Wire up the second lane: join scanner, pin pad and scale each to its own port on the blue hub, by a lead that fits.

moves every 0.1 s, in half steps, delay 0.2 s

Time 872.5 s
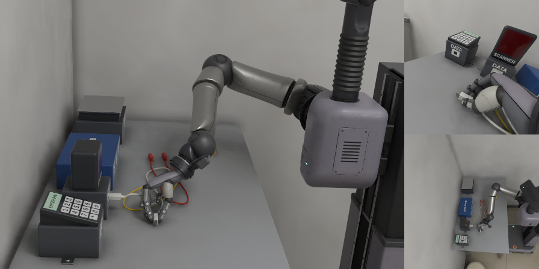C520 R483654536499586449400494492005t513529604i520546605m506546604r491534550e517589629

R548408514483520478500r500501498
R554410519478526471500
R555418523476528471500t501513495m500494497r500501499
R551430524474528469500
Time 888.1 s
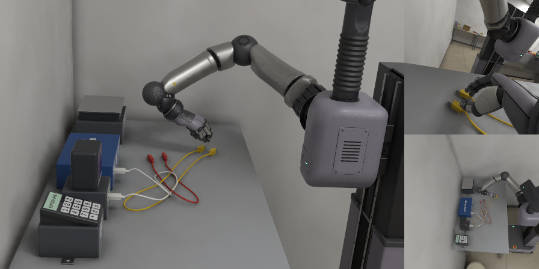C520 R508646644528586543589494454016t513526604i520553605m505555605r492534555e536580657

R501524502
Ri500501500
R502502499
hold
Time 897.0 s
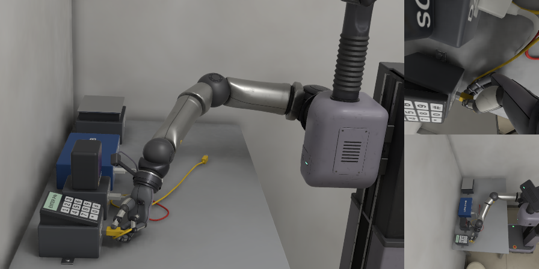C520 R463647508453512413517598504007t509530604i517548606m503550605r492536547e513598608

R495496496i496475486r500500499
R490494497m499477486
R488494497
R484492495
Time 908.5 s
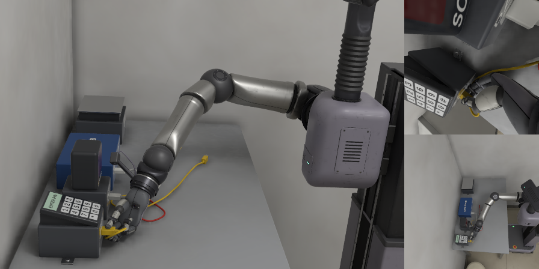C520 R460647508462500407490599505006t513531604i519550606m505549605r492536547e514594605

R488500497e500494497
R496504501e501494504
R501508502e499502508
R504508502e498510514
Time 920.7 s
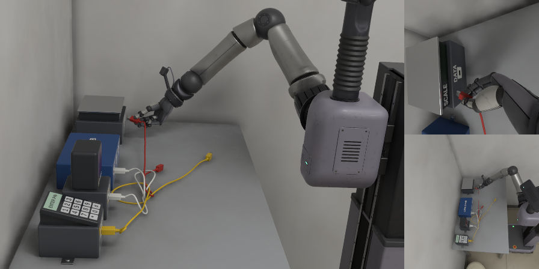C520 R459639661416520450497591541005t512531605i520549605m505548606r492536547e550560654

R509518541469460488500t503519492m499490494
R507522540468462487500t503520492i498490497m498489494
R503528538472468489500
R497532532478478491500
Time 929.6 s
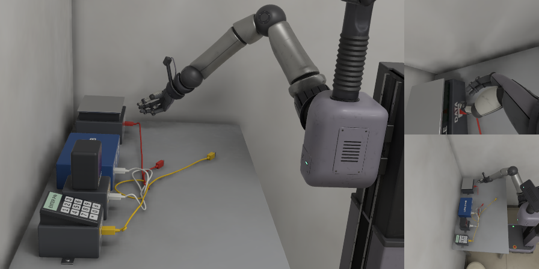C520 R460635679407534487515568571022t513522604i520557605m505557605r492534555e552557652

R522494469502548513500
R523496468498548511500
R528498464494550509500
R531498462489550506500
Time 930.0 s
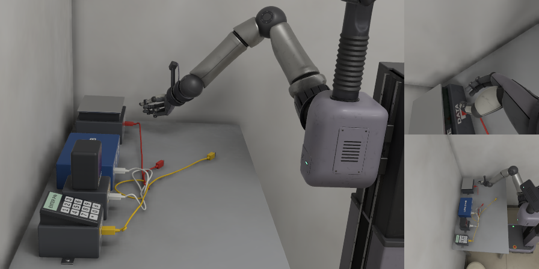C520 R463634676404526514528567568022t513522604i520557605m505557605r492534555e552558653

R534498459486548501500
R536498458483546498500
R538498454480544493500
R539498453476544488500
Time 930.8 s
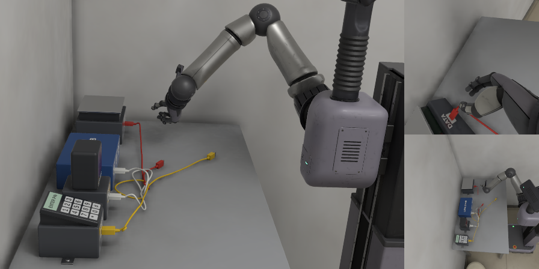C520 R476634663427536558560574529022t513522604i520557605m505557605r492534555e546555644

R543498455472532473500
R543498455473532470500
R543500455473530468500
R543500455475528466500
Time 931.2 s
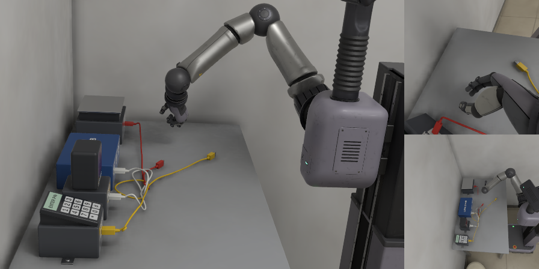C520 R483634656446554564574568505022t513522604i520557605m505557605r492534555e546556645

R543500455476526465500
R543500455477526462500
R546502455478526461500
R546502455480524460500
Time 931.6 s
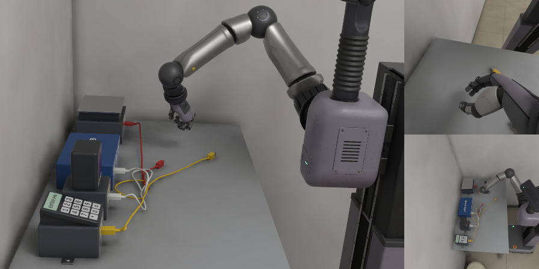C520 R491635648468572562584552483022t513522604i520557605m505557605r492534555e544558645

R546504455480524460500
R546504455481522459500
R548506454481522459500
R549506453483522458500
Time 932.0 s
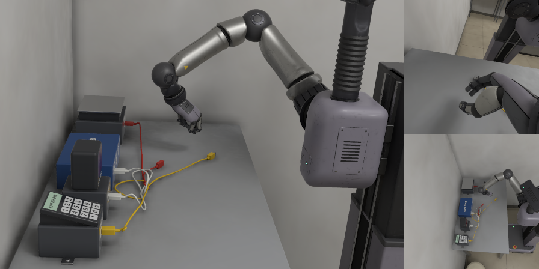C520 R499636641494584555590529466022t513522604i520557605m505557605r492534555e540561645

R551508451484520459500
R551510451487516462500
R547514457492510473500
R541516464
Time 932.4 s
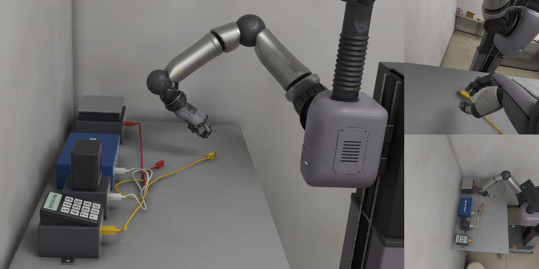C520 R508638633521587545588503453022t513522604i520557605m505557605r492534555e536565644

R528510477
R516506485
hold
hold
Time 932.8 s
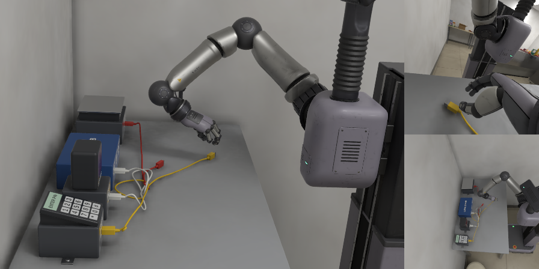C520 R515640627530586542587494451022t513522604i520557605m505557605r492534555e535565644

hold
R502520516500498500500
R503540530500496500500
R504558535500494500500
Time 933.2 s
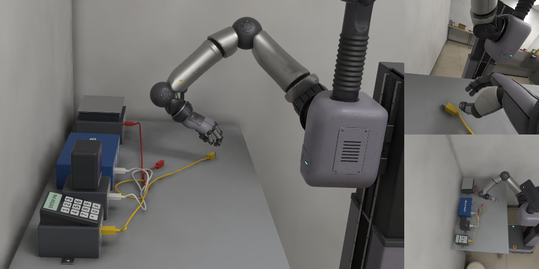C520 R515641627530586542587494451022t513522604i520557605m505557605r492534555e535565644

R504562525
R504554512
R502542503
R502526499
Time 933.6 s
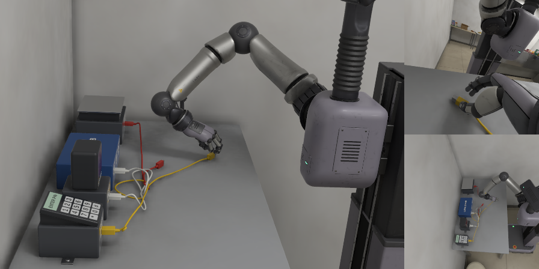C520 R515650632529586543588494453022t513522604i520557605m505557605r492534555e533569646

R502512499
hold
hold
Rt500504501i500495500m500496501
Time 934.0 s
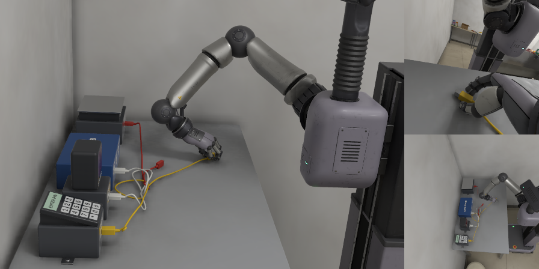C520 R516654632529586543588494453022t513522604i520557605m505557605r492534555e531572645

hold
Rt500504500i500495500
Rt500506500i500494500m500495500
Rt500506500i500495500m500494500
Rt500505500i500494500
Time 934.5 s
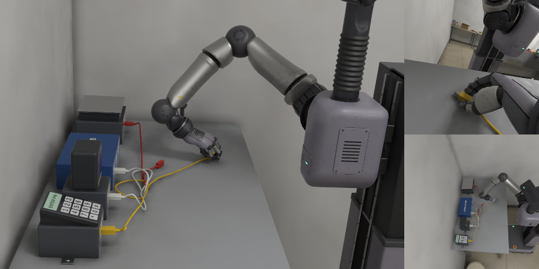C520 R516654632529586543588494453015t513525605i520552605m506554606r492534555e531572645

Rt500499500i500499500m499494500
Rt500502499i499498499m499498499
Rt501511497i498494498m499496498
Rt502520493i498491496m499493496r500500497
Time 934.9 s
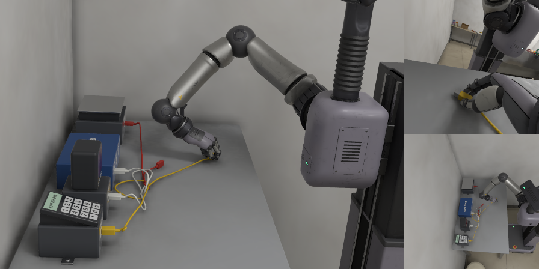C520 R516654632529586543588494453011t513526605i521550606m506550606r492534555e532572645

Rt502524491i498488496m499490496
hold
Rr500500498
Rr500500498
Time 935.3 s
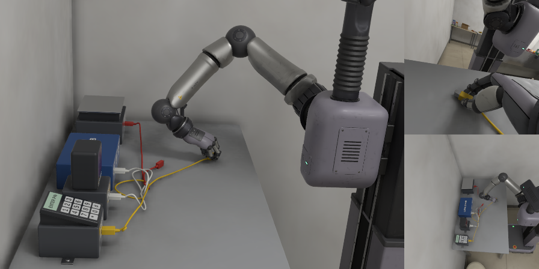C520 R516654632529586543588494453008t512529605i520549606m505550605r492534553e532572645

Rr500500498
hold
Rr500500498
hold
R496498498
R485482494496496505500r500501498
R472466489493490510500
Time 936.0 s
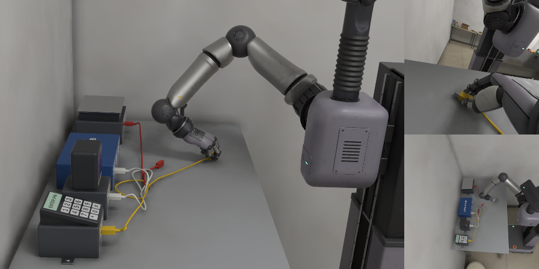C520 R516654632529586543588494453008t512529605i520549606m505550605r492534549e532572645

R454460482488482517500t503519493i498490496m500492496
R442466476482476523500t502516495i498491497m500493497r500501499
R436478471479470528500
R433488471478468531500
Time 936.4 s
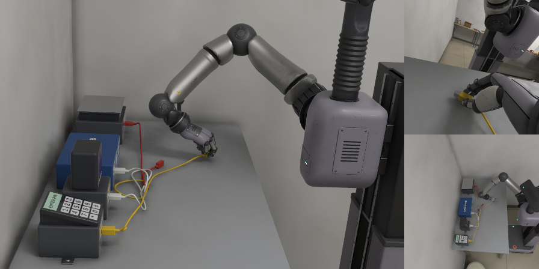C520 R510649631521589540591497459008t512529605i520549606m505550606r492535547e533569645

R437494470477468532500
R439496469477468532500
R444498469477468532500
R447498470477466532500
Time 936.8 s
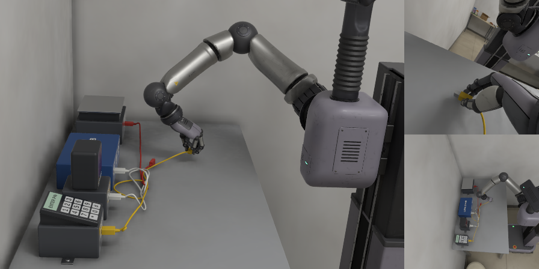C520 R500648627501595532596508474008t512529605i520549606m505550606r492536547e533568644

R450498470478466531500
R454496469477468532500
R458496471478468531500
R461496472477468532500
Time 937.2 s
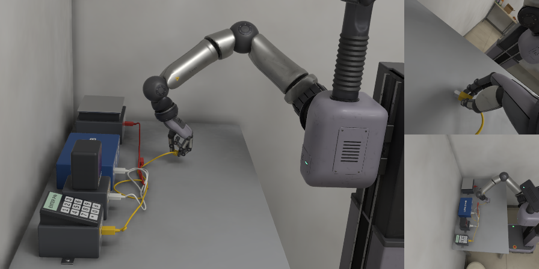C520 R488648621476596516596525492008t512529605i520549606m505550606r492536547e534568645

R464496472477468532500
R468496471477468532500
R472496473478468531500
R474496475478468531500
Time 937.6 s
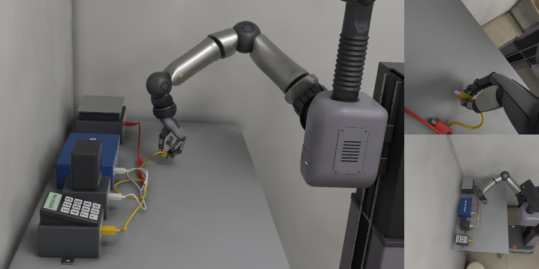C520 R481647616458590497590543505008t512529605i520549606m505550606r492536547e536569649

R476494475480468533500
R479494476478468534500
R482492476477466532500
R484492475477466532500
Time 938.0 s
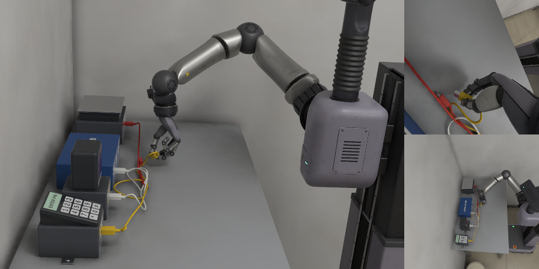C520 R476646611444580478579559514008t512529605i520549606m505550606r492536547e539571654

R485492476478466531500
R486494478478468531500
R489492478478468531500
R490492480477468532500
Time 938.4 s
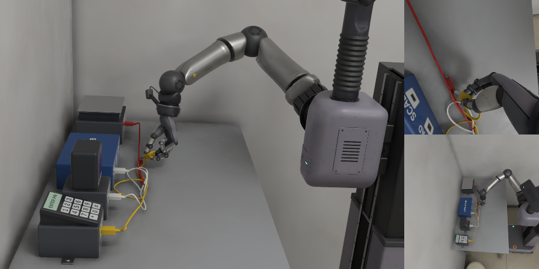C520 R473645607438567459565573519008t512529605i520549606m505550606r492536547e542574659

R491492482478468534500
R492494483480468533500
R492494483480468533500
R492494483478466531500
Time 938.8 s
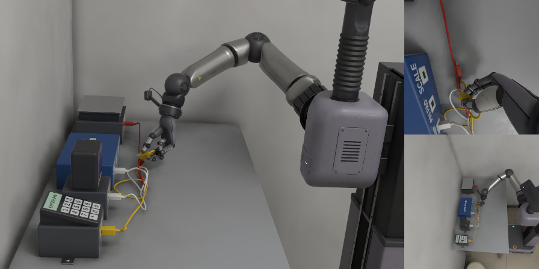C520 R471643603437546438544587520008t512529605i520549606m505550606r492536547e547581666

R490496487478466531500
R488500491478468531500
R486506495480468533500
R482514499480470530500
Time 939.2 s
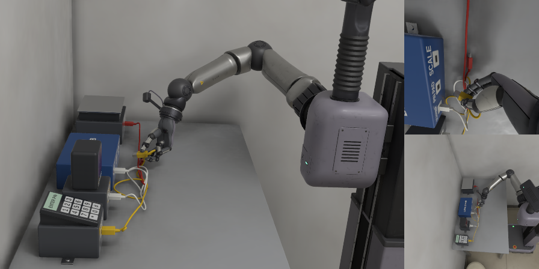C520 R469642600444527422524596515008t512529605i520549606m505550606r492536547e549589670

R475522504485478524500
R472526509
R478522507
hold
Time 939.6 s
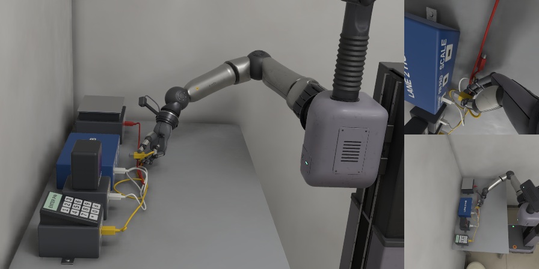C520 R466644600454510412507599508008t512529605i520549606m505550606r492536547e548596671

hold
hold
hold
R489504498496500495500
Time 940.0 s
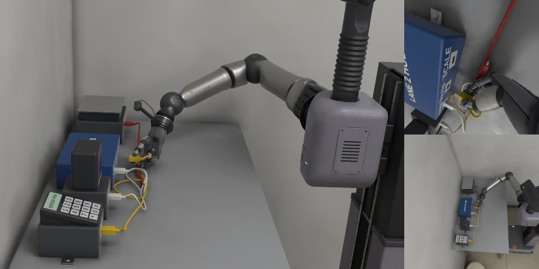C520 R464646601454509411506600507008t512529605i520549606m505550606r492536547e547596671

R478510497492502493500
R478510497492502493500
R486506498
Rt503520493i498490496m500491496
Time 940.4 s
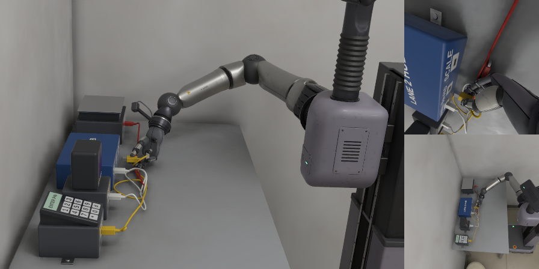C520 R462646601454507412508600504008t512528605i520548606m505550606r492536547e545597669

Rt503522492i498489496m500490496
Rt503524490i498488495m500489495
hold
R497508500496500498500
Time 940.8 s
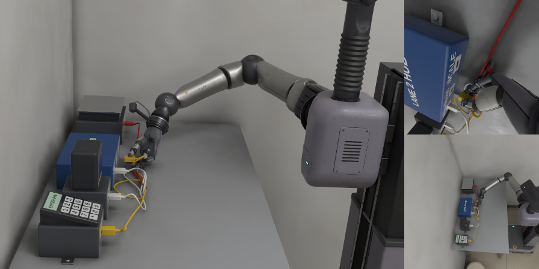C520 R461647601454508412509599504007t511528605i520547606m506549606r492536547e544597669

R497510500494500495500
R498512501492500493500
hold
hold
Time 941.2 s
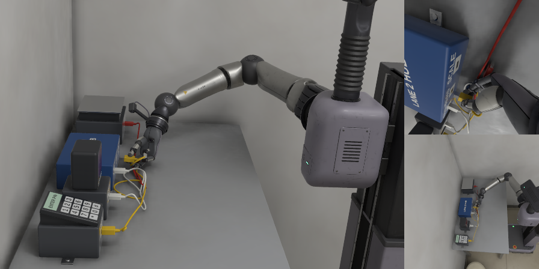C520 R461646601453507412511599502007t511528605i521547606m507549606r492536547e544597669

hold
R499518498490500490500
R499520498485502484500
R499522498485502484500
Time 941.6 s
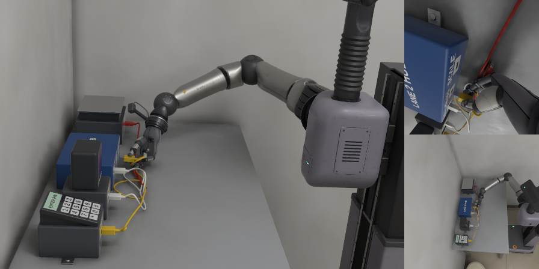C520 R461646601453508412513599501007t510528605i521546605m507549606r492536547e543597668

hold
hold
hold
hold
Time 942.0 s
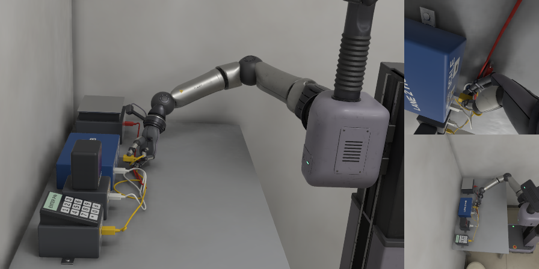C520 R460646601453508412520598498007t510528605i521546605m507549606r492536547e542598668

R502526496488500494500
R499528496483500490500
R496530495
R492530493e498534501
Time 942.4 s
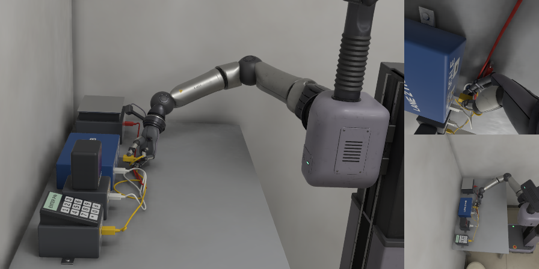C520 R460646601453508412521598497007t509528605i521545605m507549606r492536547e542598668

R490530493e498534501
R487530492e497530500
R487530492
hold
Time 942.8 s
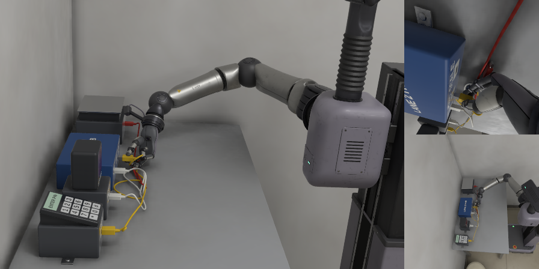C520 R459646601452508412525597495007t509528605i520545605m507549606r492536547e541600667

hold
hold
R508530494482504499500
R520530493476508495500
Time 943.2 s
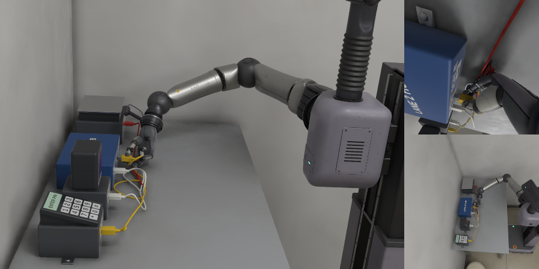C520 R459647601452509413525597496006t508528605i520545605m507550606r492536547e540599666

R521530492
R520530490481504494500
R516532491
hold
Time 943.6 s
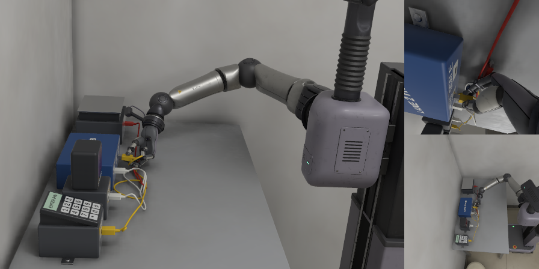C520 R460646601449506414527596491006t508528605i520544605m507550606r492536547e542600668

hold
hold
hold
hold
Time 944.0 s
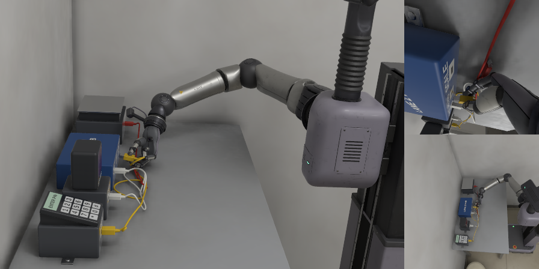C520 R460646601449505414527596489006t506527605i520542604m507549606r492536547e542600668

hold
hold
hold
hold
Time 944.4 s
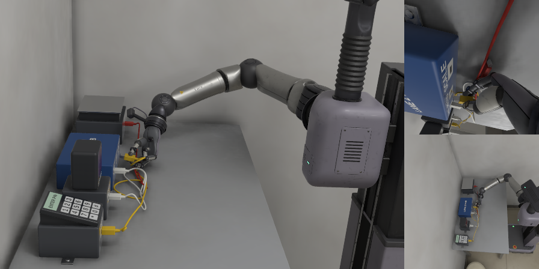C520 R461646601449505414528595489006t506527605i520542604m507549606r492536547e543600668

hold
hold
R499520498493498500500
R497510500496498501500
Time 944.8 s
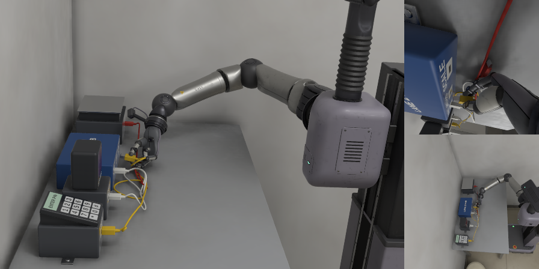C520 R461646600448505414528595489006t506527605i520542604m507549606r492536547e543600668

R496500501498498501500
R498490501502498503500
R510476500512498503500
R520462500524500505500
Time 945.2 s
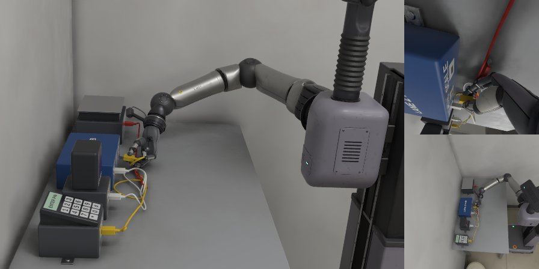C520 R460646601449507414528595491006t507528605i520544605m507549606r492536547e543599668

R529454498534500505500t506519494i498494498m498492496
R529456498536500505500
R522468499528500504500
hold
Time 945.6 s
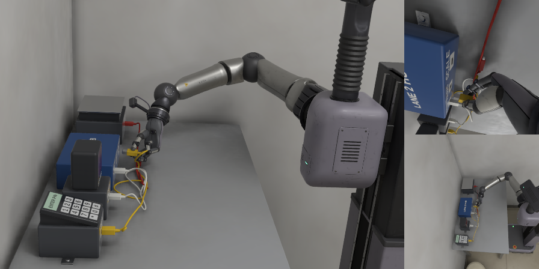C520 R464640601449519416526596506007t509528605i520546606m506550606r492536547e546593669

hold
hold
hold
R525486496505502496500
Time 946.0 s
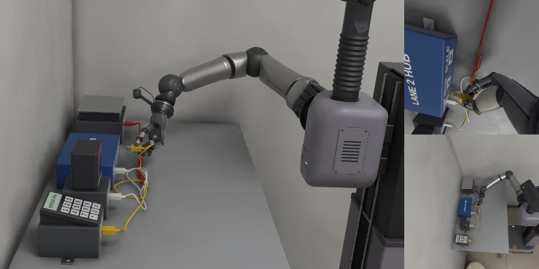C520 R465638601449525418525596513008t509528605i520547606m506550606r492536547e547591669

R549474498511506494500
R568468497520514490500
R571470494528522487500
R567478492534526482500t505519493m499491496
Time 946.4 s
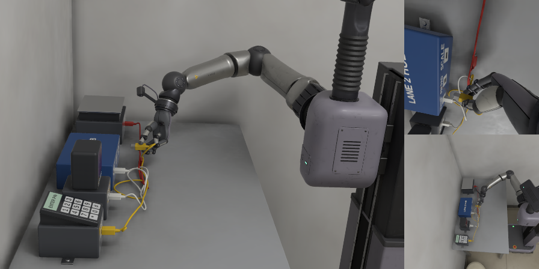C520 R471636601447530421529594517008t509528605i520547606m506550606r492536547e550589671

R560484493536528481500t505521493i498490496m499490496
R554488492537528479500t505519493i498491496
R553492490537530479500t504518494m499491496
R550494490537530479500i498492497
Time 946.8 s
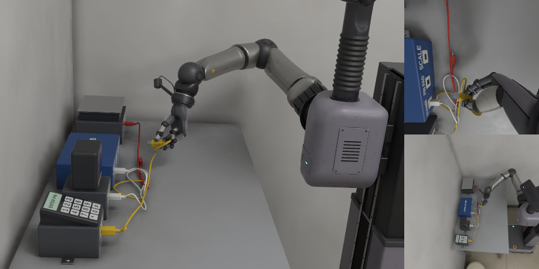C520 R481633601441550437542586529007t510528605i521547606m506550606r492536547e552583670

R549496488536528481500e479436453
R546498488536528481500
R544502489536528481500
R544504489537528479500
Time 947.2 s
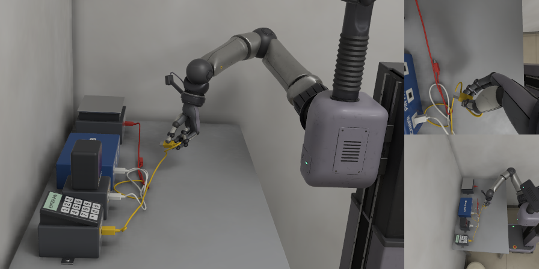C520 R489633600439568459556574537008t510528605i521547606m506550606r492536547e549573663

R544504489536528478500
R543506487536530478500
R543508487534530479500
R540510487534528479500
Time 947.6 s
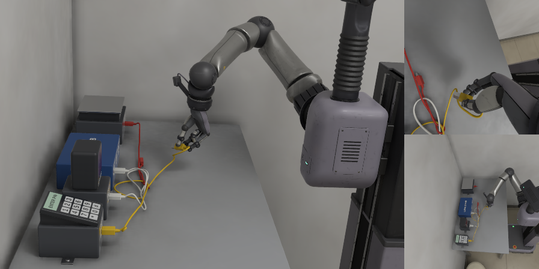C520 R496634599442579481569560540008t510528605i521547606m506550606r492536547e545566655

R540512487534528479500
R540516487535528476500
R540518487535528476500
R539522488535528476500
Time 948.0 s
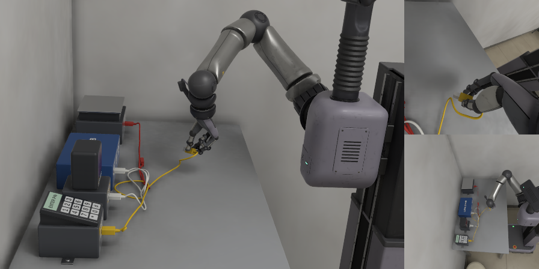C520 R503636598451587507582543538008t510528605i521547606m506550606r492536547e540560643

R539524488533528477500
R537530489533528477500
R537534489533528477500
R536546491533526477500
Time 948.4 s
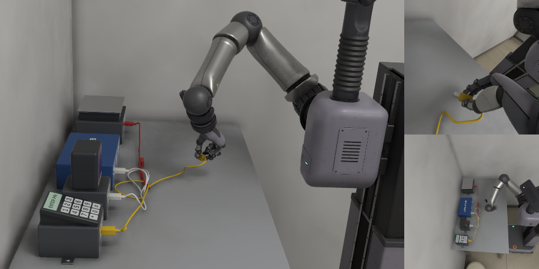C520 R510641597469589533593522529008t510528605i521547606m506550606r492536547e532560629

R533554490530524480500
R525556494522516486500
R515552496
R509536498503504498500
